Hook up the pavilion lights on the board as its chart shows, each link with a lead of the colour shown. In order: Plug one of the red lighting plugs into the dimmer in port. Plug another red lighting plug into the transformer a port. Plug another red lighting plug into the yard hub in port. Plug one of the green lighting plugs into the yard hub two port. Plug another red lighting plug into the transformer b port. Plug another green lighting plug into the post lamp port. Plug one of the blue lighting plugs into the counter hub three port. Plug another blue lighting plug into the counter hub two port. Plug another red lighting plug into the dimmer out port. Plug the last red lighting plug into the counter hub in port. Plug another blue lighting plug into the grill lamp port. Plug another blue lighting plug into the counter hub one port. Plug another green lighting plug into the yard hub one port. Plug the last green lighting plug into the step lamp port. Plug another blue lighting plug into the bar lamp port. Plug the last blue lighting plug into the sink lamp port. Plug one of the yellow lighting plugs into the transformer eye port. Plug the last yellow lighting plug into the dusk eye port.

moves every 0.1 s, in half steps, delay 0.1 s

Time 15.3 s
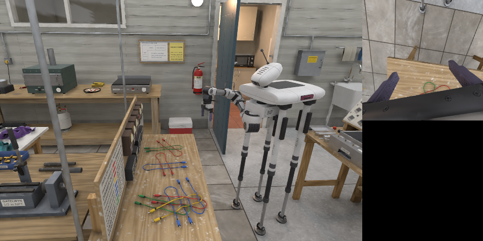C521 R552663678499600499544500410110e622629730

hold
R500496500
R500488500e500488500
R500474500e500472500
R500462500e500460500
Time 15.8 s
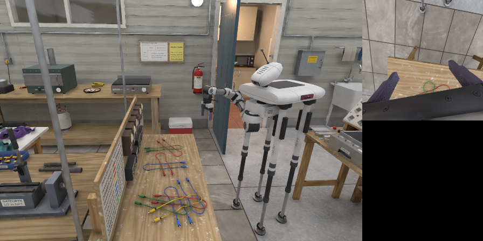C521 R552660678499600499544500410110e622627730

R500452500e499456499
R500448500e499456499
R500452500e499456499
R500456500e500458500
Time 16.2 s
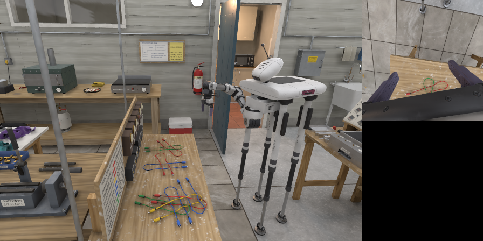C521 R552650678499600499544500410110e621618730

R500458500e500458500
R500456500e500458500
R500460500e500458500
R500460500e500458500
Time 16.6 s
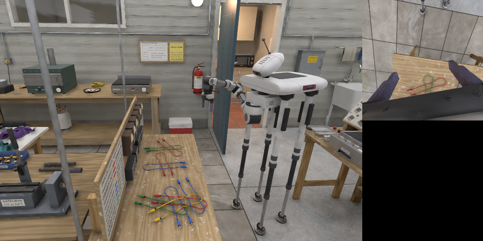C521 R552641678499600499544500410110e621609730

R500460500e500458500
R500458500e500458500
R500460500e500458500
R500458500e500458500
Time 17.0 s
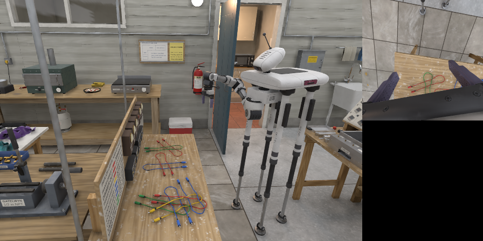C521 R552633678499600499544500410110e621600730

R500458500e500458500
R500458500e500458500
R500464500e501460501
R500474500e500466503
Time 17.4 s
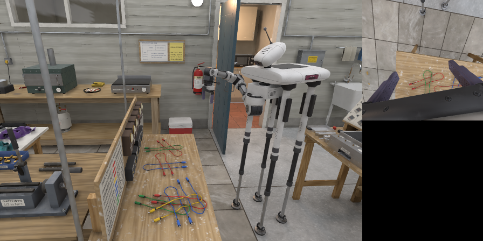C521 R552624678499600499544500410110e622591730

R500488500e500482503
hold
hold
hold
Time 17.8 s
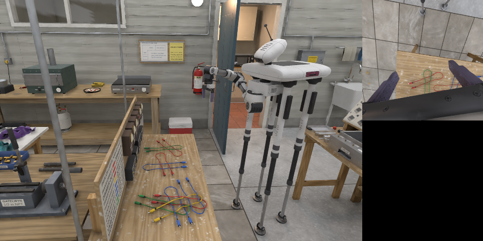C521 R552623678499600499544500410110e622589731

hold
hold
Re493514504
Re484526507
hold
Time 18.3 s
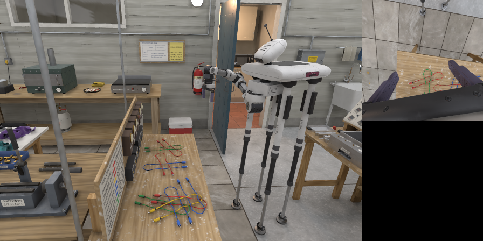C521 R552623678499600499544500410110e620592731

hold
hold
hold
B503503497
B507509490
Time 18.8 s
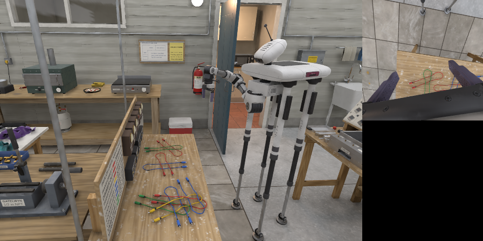C521 R552623678499600499544500410110e619593731

B513517483
B518524476
B523529471
B527533465
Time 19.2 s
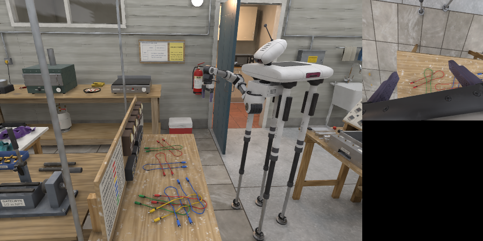C521 R550623676499600499538500408110e621593725

B530537461
B532540459
B533541458
B534541457
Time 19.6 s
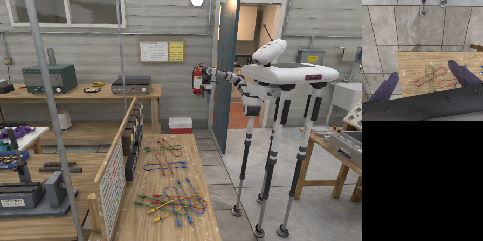C521 R546623672499600499527500404110e622593713

B533540457
B531538460
B529535463
B525531468
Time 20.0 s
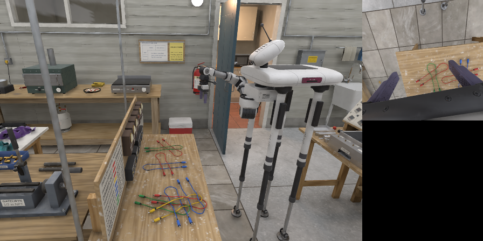C521 R542623669499600500516500401110e622593700

B521526473
B515520480
B510513486
hold
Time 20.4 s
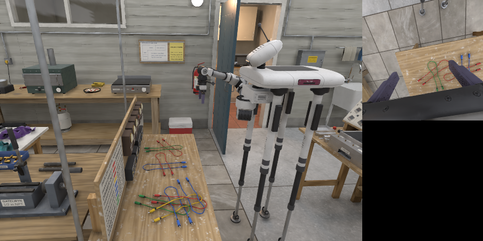C521 R539623668499600500510500400110e621593694

hold
hold
hold
hold
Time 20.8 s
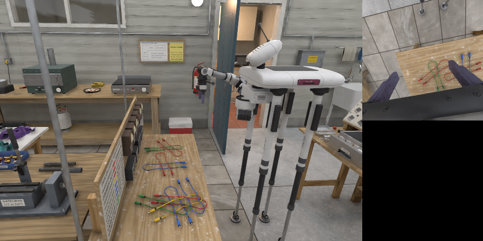C521 R540623668499600500510500400110e621593694

hold
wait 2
R499500499
R494500497500502503500
R487500496500504506500
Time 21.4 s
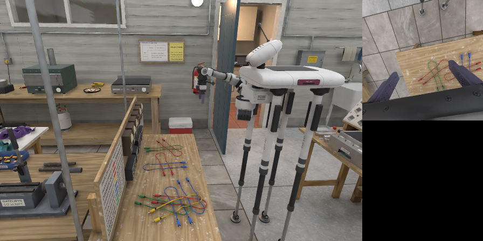C521 R539623668499600500509500400110e621593694

R479498493500506511500
R469498489499508516500
R460496486499510518500
R452494483497512523500e492498500
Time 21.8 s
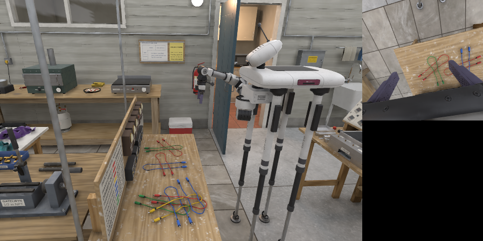C521 R534622666490600499504500400110e620593694

R445490479496512527500
R439484473494514531500
R433478468492516534500e487506504
R428472462489516537500e489504503
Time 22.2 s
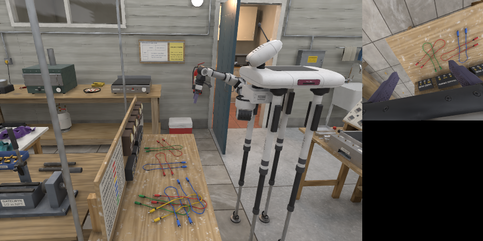C521 R522620661471596498495496400110e617594695

R425464456485516541500e486506503
R424454449480514545500e484510504
R422444442476514547500e484506504
R425434434472510548500e482508504
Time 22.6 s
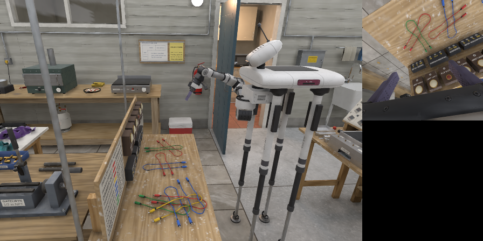C521 R507611652444583492487482402110e613595695

R431422422466508551500e480512506
R439410414461502551500e477514506
R452400407455498551500e479512504
R467390400451490550500e477512503
